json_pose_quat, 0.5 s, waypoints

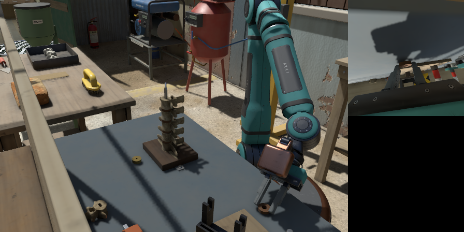R 346 384 22, 71 31 -63, -39 92 0, 31. Camera 794 828 579, -36 -81 -46, -91 40 0
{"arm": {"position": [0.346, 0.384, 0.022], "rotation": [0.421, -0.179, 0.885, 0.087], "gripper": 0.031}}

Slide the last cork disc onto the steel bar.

{"arm": {"position": [0.390, 0.262, 0.182], "rotation": [0.422, -0.186, 0.883, 0.089], "gripper": 0.026}}
